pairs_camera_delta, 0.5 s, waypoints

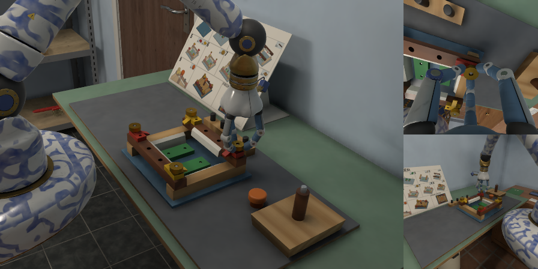R 82 21 968, -3 85 53, 36 51 -78, 22, tips 0 -19 146, 17 9 147, -17 9 146. Base. Camera 609, 3 -86 -51

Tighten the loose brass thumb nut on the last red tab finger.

position x=+0 y=+0 z=-2 rotation rx=-2.3 ry=+55.9 rz=+35.2 grip=-15 thumb thumb_x=+0 thumb_y=+15 thumb_z=-8 index index_x=-23 index_y=-10 index_z=-13 middle middle_x=+18 middle_y=-8 middle_z=-9 | base forward=+0 left=+0 turn_left=+0.0
